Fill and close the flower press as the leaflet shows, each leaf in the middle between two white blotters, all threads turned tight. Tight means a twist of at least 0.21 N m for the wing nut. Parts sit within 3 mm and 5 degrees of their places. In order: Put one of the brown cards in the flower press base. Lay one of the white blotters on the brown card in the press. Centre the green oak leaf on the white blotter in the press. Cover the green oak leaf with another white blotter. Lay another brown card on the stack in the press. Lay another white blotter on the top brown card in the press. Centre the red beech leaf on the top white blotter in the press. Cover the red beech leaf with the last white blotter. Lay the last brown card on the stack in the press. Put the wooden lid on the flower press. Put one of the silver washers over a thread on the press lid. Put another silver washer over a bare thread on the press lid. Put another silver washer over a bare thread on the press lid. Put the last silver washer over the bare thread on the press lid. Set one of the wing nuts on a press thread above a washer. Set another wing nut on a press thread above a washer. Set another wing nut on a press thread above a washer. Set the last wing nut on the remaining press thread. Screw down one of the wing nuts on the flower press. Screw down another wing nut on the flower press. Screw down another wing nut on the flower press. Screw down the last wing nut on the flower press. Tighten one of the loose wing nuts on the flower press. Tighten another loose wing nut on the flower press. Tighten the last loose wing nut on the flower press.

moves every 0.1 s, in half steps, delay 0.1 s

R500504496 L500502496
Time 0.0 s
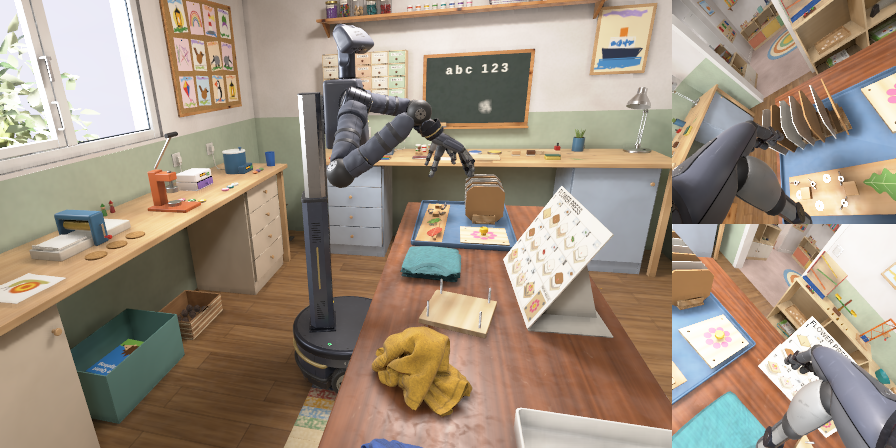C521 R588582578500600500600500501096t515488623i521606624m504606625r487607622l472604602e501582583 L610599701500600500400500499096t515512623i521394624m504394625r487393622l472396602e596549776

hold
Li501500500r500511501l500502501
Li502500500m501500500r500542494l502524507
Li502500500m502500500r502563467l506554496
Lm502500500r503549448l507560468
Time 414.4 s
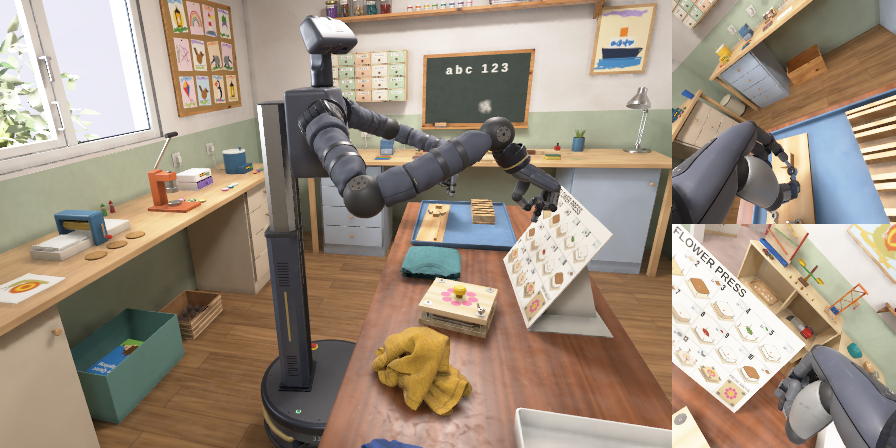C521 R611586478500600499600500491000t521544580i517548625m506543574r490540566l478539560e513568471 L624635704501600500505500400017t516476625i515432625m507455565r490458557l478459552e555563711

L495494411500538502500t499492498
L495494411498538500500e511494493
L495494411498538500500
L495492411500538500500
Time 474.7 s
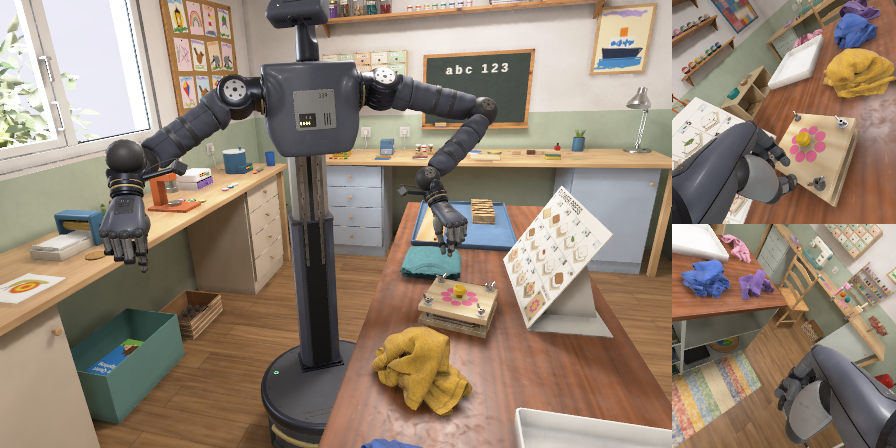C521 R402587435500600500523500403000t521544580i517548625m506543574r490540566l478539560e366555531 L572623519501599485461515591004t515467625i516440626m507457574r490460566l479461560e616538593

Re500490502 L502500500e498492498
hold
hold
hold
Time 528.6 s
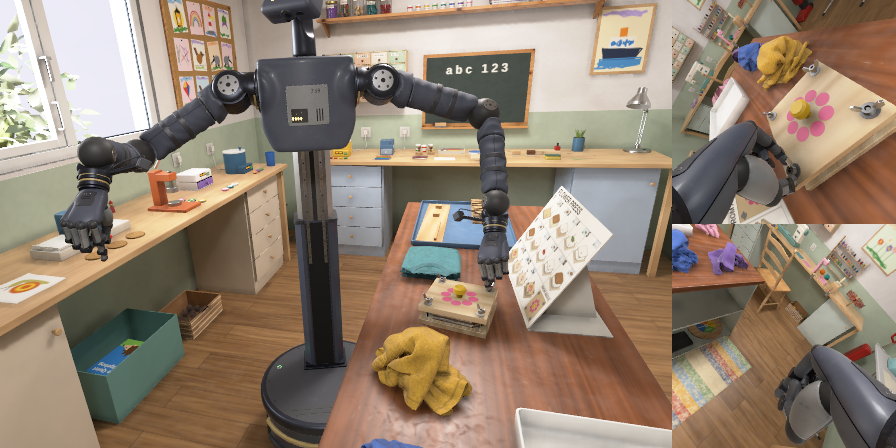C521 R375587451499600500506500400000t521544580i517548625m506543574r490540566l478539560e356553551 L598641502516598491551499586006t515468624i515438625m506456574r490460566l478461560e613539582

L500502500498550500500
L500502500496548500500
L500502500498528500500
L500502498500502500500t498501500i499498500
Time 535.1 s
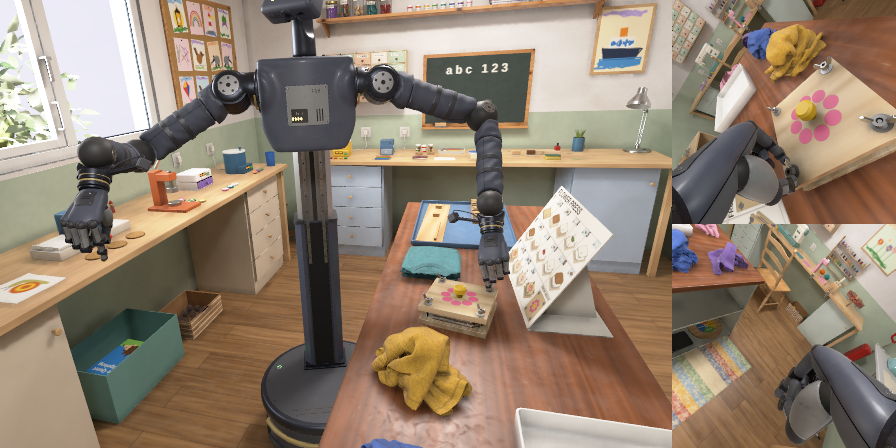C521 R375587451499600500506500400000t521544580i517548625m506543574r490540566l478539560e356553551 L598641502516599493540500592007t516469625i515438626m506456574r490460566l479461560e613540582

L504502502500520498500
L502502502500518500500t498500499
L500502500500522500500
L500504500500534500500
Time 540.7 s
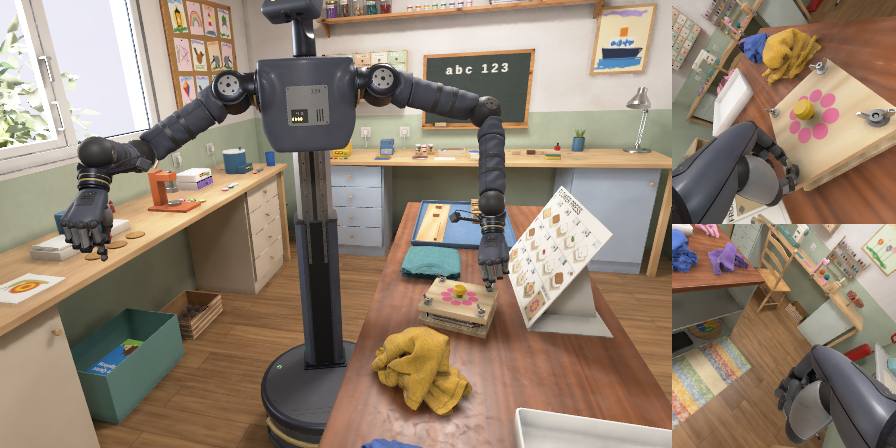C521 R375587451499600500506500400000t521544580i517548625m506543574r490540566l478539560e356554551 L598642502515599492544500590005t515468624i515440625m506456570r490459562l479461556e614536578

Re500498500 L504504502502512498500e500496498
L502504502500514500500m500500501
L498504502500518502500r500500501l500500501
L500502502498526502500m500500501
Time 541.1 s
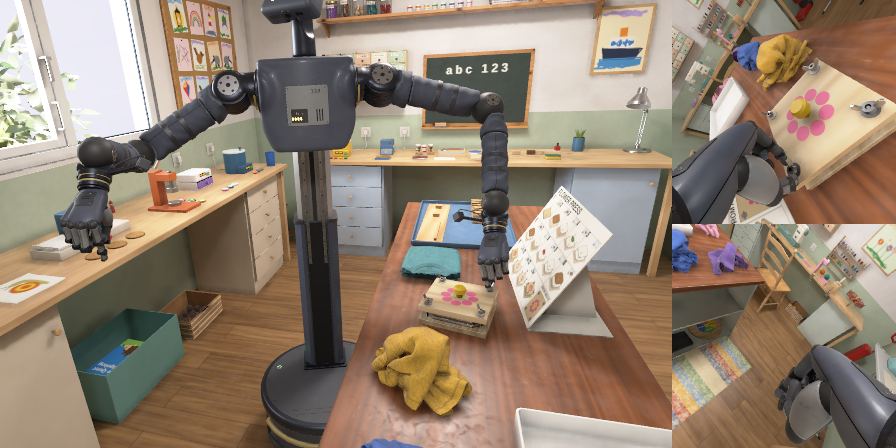C521 R374587451499600500506500400000t521544580i517548625m506543574r490540566l478539560e356554551 L598641502517598491551499586006t517468624i515438625m506457572r490459564l479461558e614535577

L502502502498542500500
L502502502498554498500
L500502500498540500500
hold
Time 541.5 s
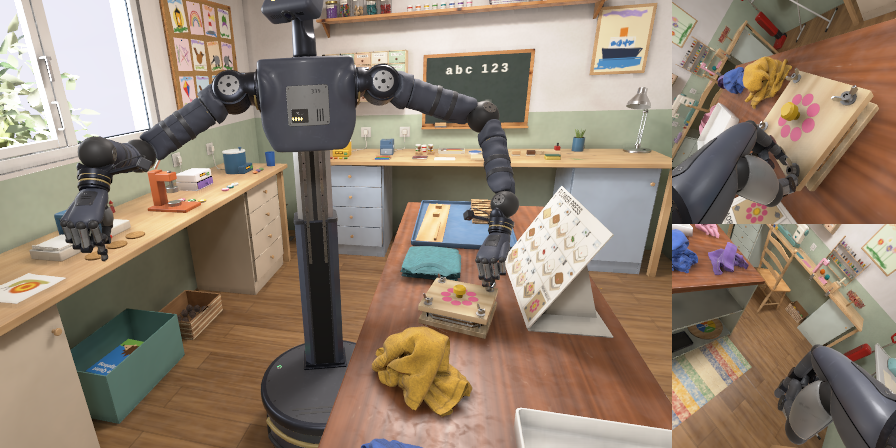C521 R375587451499600500506500400000t521544580i517548625m506543574r490540566l478539560e356554551 L598641502513598486573500569006t516468624i515438626m507457573r490459565l479461558e612542582

hold
Li500501500
Lm500500499
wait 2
L502504502
hold
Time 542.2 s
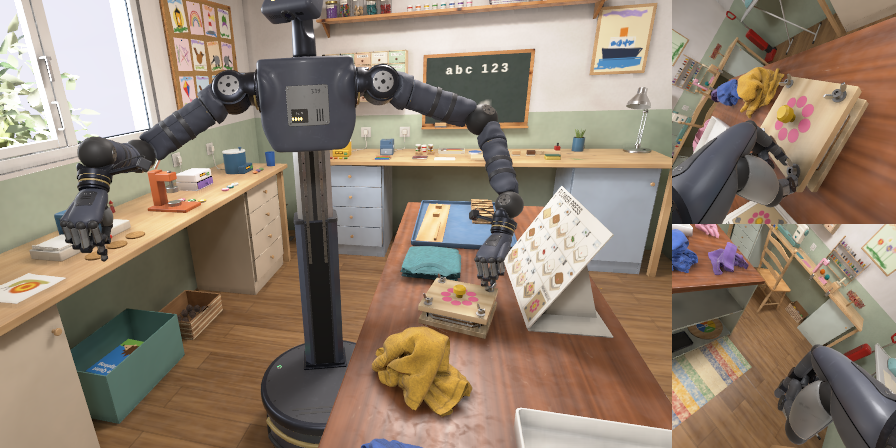C521 R375587451499600500506500400000t521544580i517548625m506543574r490540566l478539560e356554551 L598641502512598485577500564007t516469624i515438626m507457572r490459565l479461558e612543582

Lm500500501
hold
hold
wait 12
Le497508510
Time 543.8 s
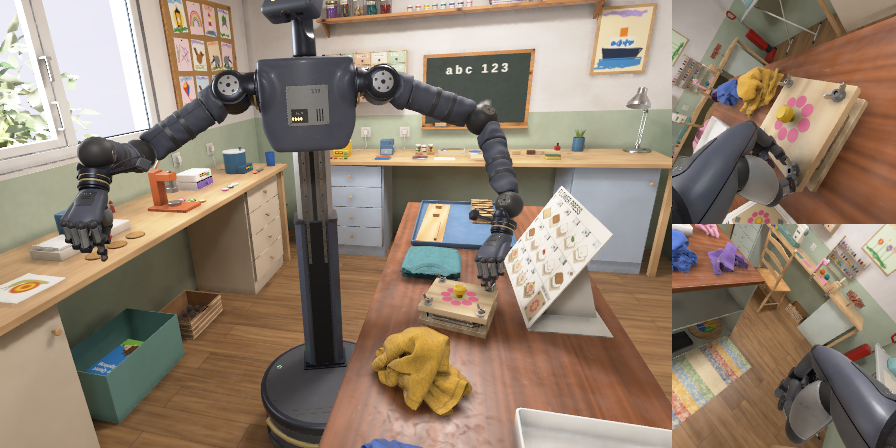C521 R375587451499600500506500400000t521544580i517548625m506543574r490540566l478539560e356554551 L598641502512598485577500564007t516468624i515437626m507457573r490459565l479461558e612543582

Le494518518
Le492520519
Le492522517
Le490524519
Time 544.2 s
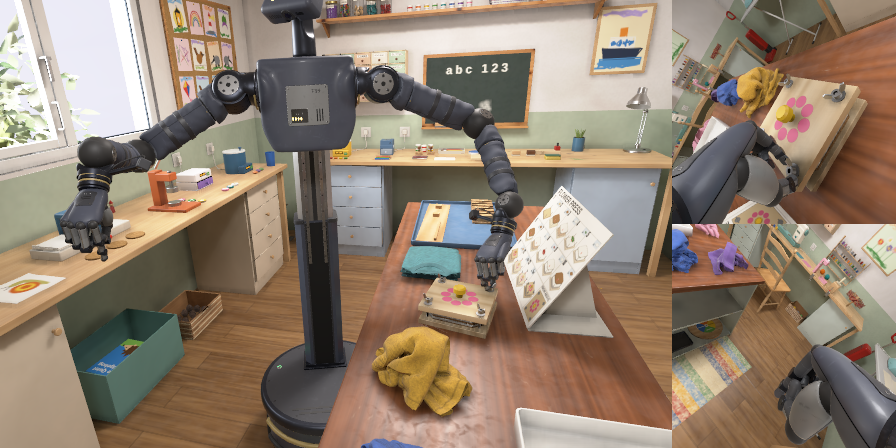C521 R375586451499600500506500400000t521544580i517548625m506543574r490540566l478539560e356554551 L598641502512598485577500564006t516468624i515437626m507457573r490459565l479461558e610546585

Le488526519
Le486526519
Le489522513
hold
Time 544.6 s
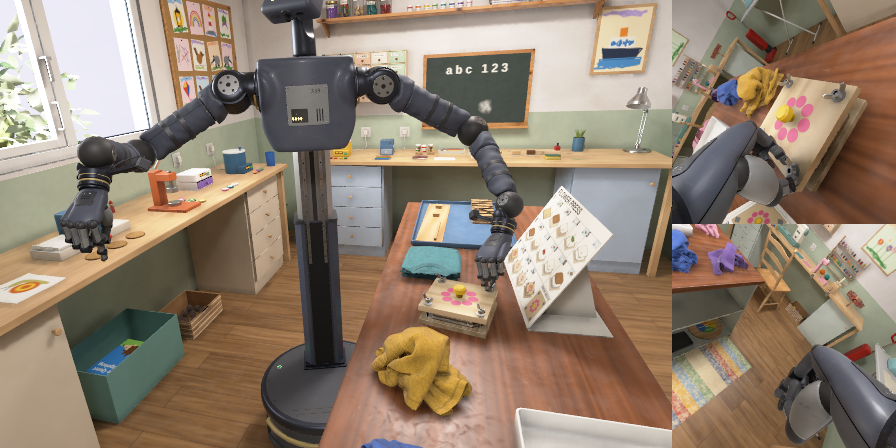C521 R375587450499600500506500400000t521544580i517548625m506543574r490540566l478539560e356553551 L598641502512598485577500564006t516468624i515437626m507457573r490459565l479461558e608552589

hold
hold
L500502500500496498500
L500502498502476498500t499500500i500501499r500500501
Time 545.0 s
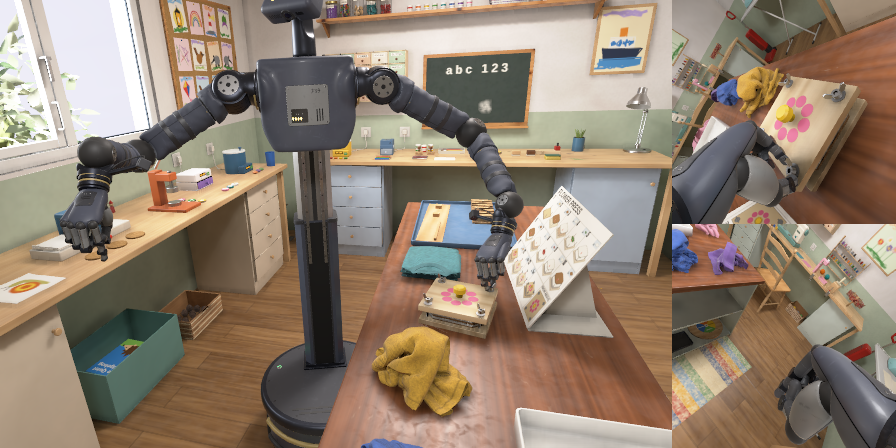C521 R375587450499600500506500400000t521544580i517548625m506543574r490540566l478539560e356553551 L598641502512598485577500564006t516468624i515437626m507457573r490459565l479461558e607554589

L500502496504454500500t499501500i500500499m500500501l500500501
L500498496502446502500t500502500i500498500
L498494496500450504500e509480507
L498494496502452504500r500500501e498504520
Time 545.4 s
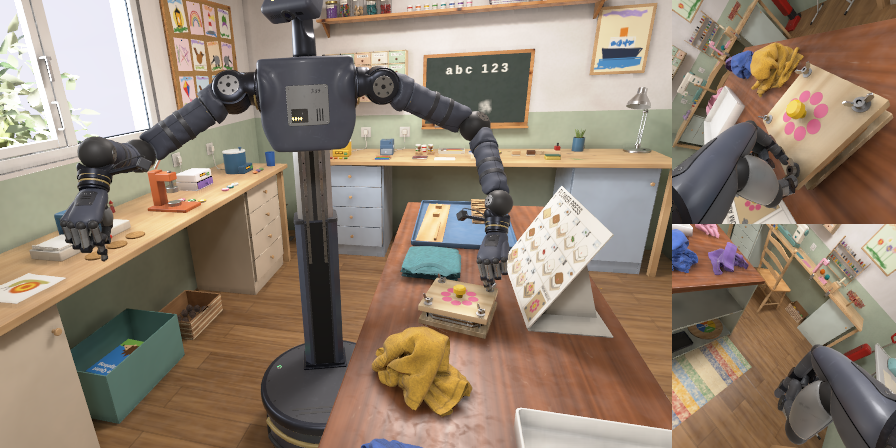C521 R375587451499600500506500400000t521544580i517548625m506543574r490540566l478539560e356554551 L598641502516598491554499584008t515470624i515437625m507457574r490459565l478461559e609549589

L498494498501452506500
L500490496501440508500e468552543
L502486496501420510500
L508486499501404512500t500498500i500503499
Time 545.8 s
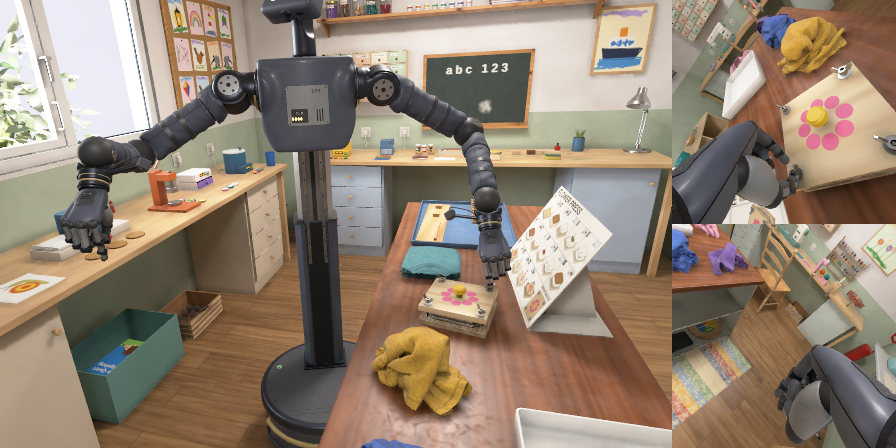C521 R375586450499600500506500400000t521544580i517548625m506543574r490540566l478539560e356554551 L597639501512599498516500599009t515470624i515436625m507457574r490459566l478461559e606554595

L510486499499394514500t500494499i501507498m500500499r500500498l501500499
L508492501494390516500t500499500i500502500m499500500r499500500l501500500
L506500501490390517500t500496499i500504499m500500499r500500499l500500499
L504504502486392515500t499503501i499496501m500500501r500500501l500500501
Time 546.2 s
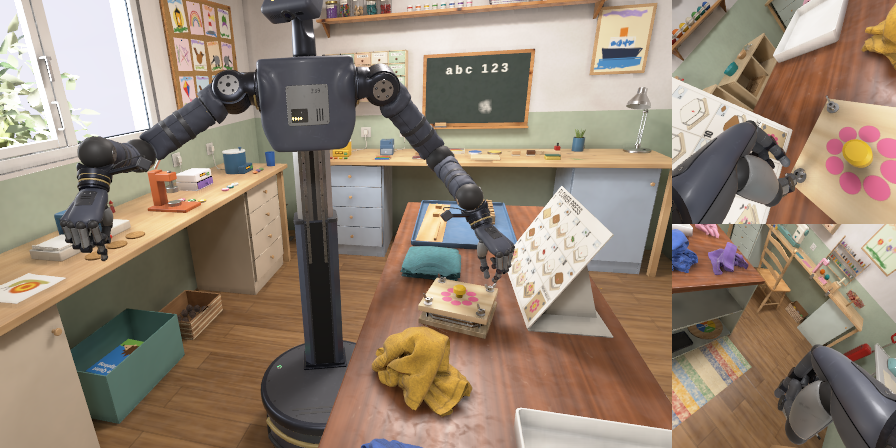C521 R375587451499600500506500400000t521544580i517548625m506543574r490540566l478539560e356553551 L598635502500600500443500582004t515467624i516440625m506457573r490460566l479461559e586577602

L502504502485392511500t500502501i500497501e384570454
L500504504485390507500
L496506502488390503500i500499500e399540422
L492506499490390501500e436520413
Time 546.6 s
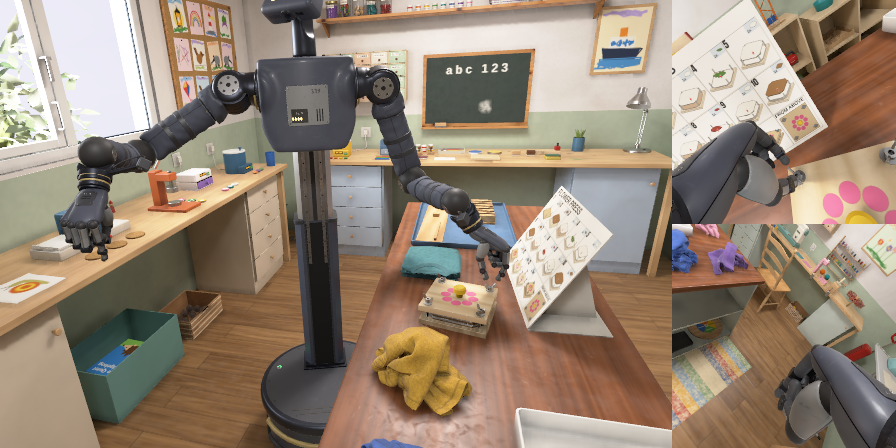C521 R375587451499600500506500400000t521544580i517548625m506543574r490540566l478539560e356554551 L599635502497599486401500516007t515469624i516438625m506457574r490460566l479461560e561592594

L494506497492390499500e471504407
L496504498498390498500e473496391
L496504496502390500500
L494516495502414502500
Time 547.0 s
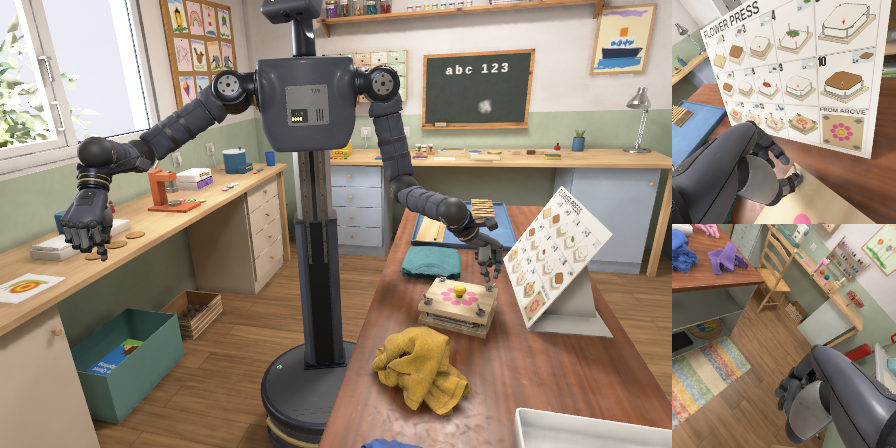C521 R375587451499600500506500400000t521544580i517548625m506543574r490540566l478539560e356554551 L599636502512598484421500439007t515469625i516438625m506457574r490460566l479461560e551594575

L494536495502458502500
L498538500502512500500
L504522502500566500500
L506508503500600502500
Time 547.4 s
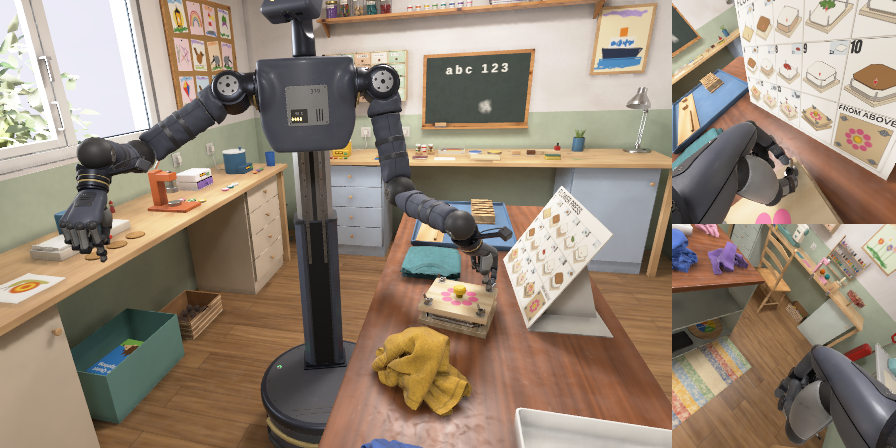C521 R374587450500600500506500400000t521544580i517548625m506543574r490540566l478539560e356554551 L598641502514598487432500427007t515469625i516438625m506457574r490460566l479461560e547593564

L504502500504610502500
L502502498508612503500
L503504494510612501500t498499499e587474595
L503502494512612499500
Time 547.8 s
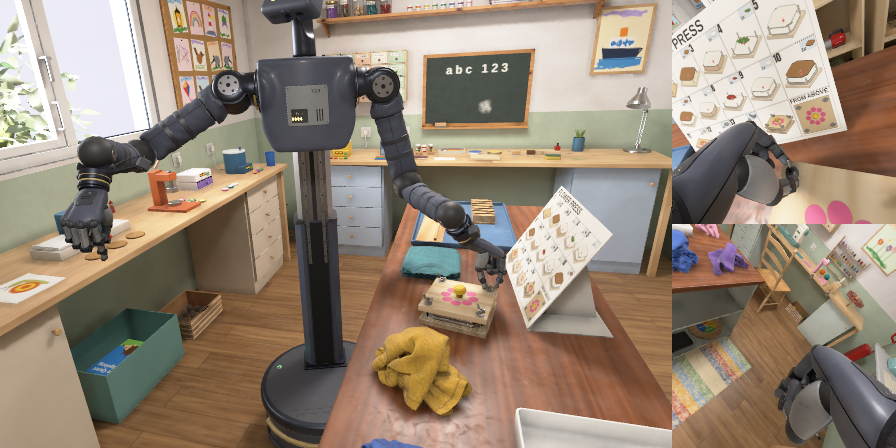C521 R375587451500600500506500400000t521544580i517548625m506543574r490540566l478539560e356554551 L599641502500599486400500498008t517469625i515437625m506456574r490460566l479461560e556594586

L501502494514612497500t498499499
L499502494515610493500e616430544
L496502496515610487500t499494499i500505499m500500499r500500499l500500499
L496502496512610485500t500490498i501509498m500500497r500500497l500500497
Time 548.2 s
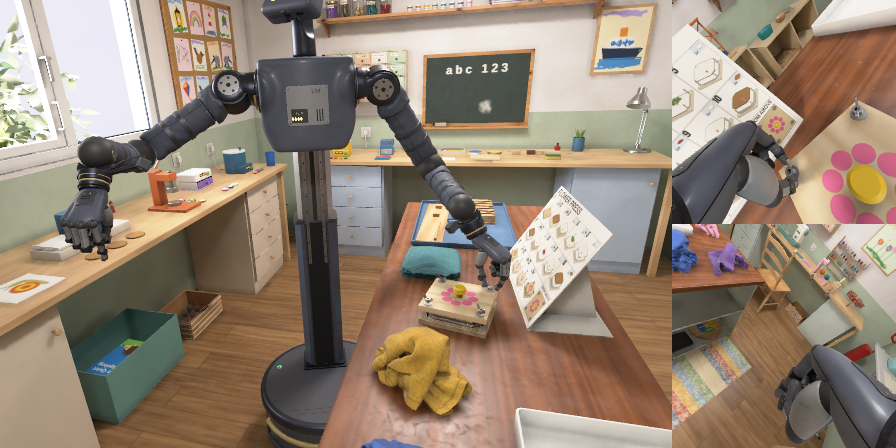C521 R375587451500600500506500400000t521544580i517548625m506543574r490540566l478539560e356554551 L599641502499600498429500570008t516469624i515437625m506456574r490460566l479461560e578583599

L494502497510610485500t500489497i502510497l501500497
L494502499506604484500t500492498m500500497r500500497
L496502500501594488500t500496499i501504499m500500497r500500497l501499498
L498502502499582492500t500499500i500502500m500500497r500500497l500500498
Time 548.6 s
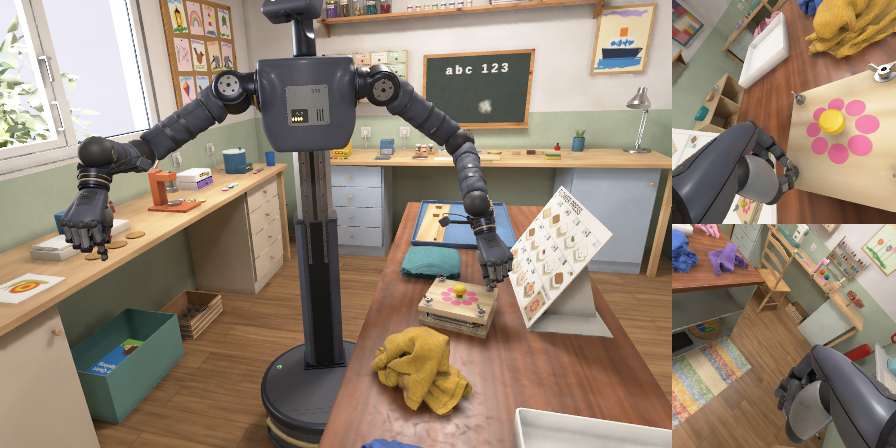C521 R375586451499600500506500400000t521544580i517548625m506543574r490540566l478539560e356554551 L598641501512599501499499600000t515463623i516442624m507456571r490460563l479461557e600563598

L500502502499564494500t500501500i499500500m500500497r500500497l500500498
L502504502498548496500t500502501r500499499l500499499
L502504502498538498500i500499500m500500501l500499500
L504504502498534498500t499502500i500499500r500500502l500500502
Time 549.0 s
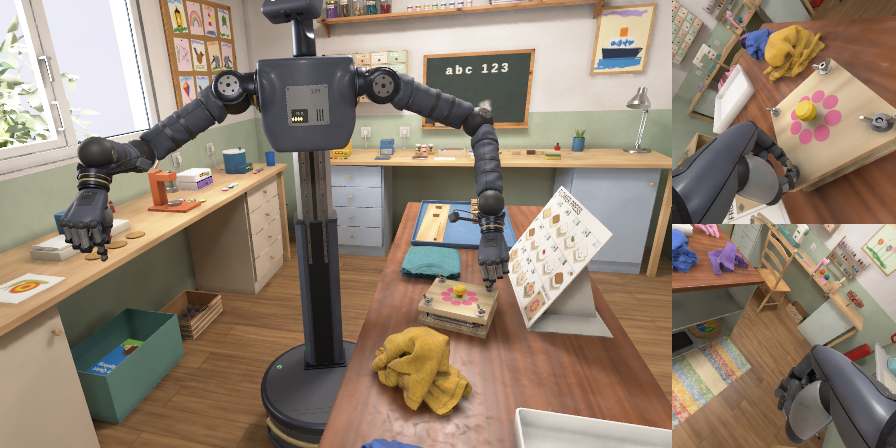C521 R375587451499600500506500400000t521544580i517548625m506543574r490540566l478539560e356554551 L598641502516599494542499591002t516465624i516441625m507456568r490459560l479460554e611546588

L504504502498532498500t499502500i500499500m500500503r500500502
L502504500498540500500r500500503l500501502
L500504500500550500500t498501500m500500502l500501502
L500502500498550500500t498499500i500502500
